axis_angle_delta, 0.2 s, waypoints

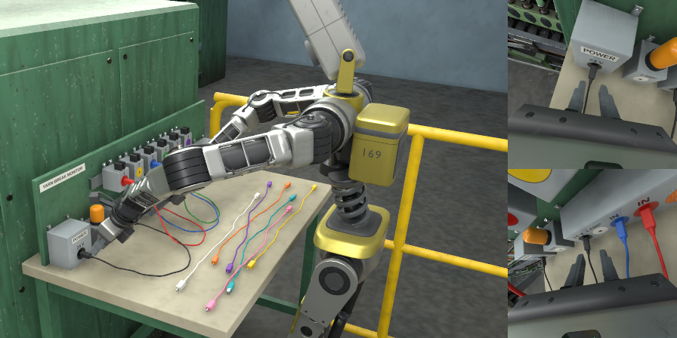R 559 113 63, 58 40 -71, 1 -88 -48, 28. L 556 349 64, 58 4 -81, 7 -100 0, 26. Base. Camera -263 1305 809, 35 -85 -38, -91 -40 6

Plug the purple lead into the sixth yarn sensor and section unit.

right position: -3.8 -4.1 2.4; rotation: -1.00 0.01 0.01 6.5; gripper: 2.9
left position: -4.5 -2.1 1.0; rotation: 0.00 -0.01 1.00 11.8; gripper: 2.7
base: 0.0 0.0 0.0
